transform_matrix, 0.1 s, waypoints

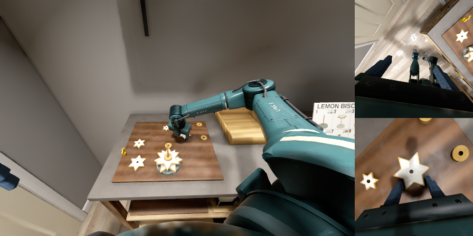R 500 -329 27, 18 -28 -94, -84 -54 -1, 60. L 356 217 290, 0 0 -100, 0 -100 0, 110. Base. Head -32 36. Camera 103 -47 513, 68 -43 -59, -54 -84 0
right matrix: 0.504 -0.844 0.184 0.500 -0.797 -0.537 -0.278 -0.329 0.333 -0.007 -0.943 0.027; gripper: 0.060
left matrix: 1.000 0.001 0.000 0.356 0.001 -1.000 0.000 0.217 0.000 0.000 -1.000 0.290; gripper: 0.110
base: 0.000 0.000 0.000
head: -0.566 0.635

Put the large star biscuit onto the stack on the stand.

right matrix: 0.506 -0.843 0.180 0.500 -0.794 -0.537 -0.284 -0.329 0.337 0.001 -0.942 0.027; gripper: 0.045
base: 0.000 0.000 0.001
head: -0.547 0.639
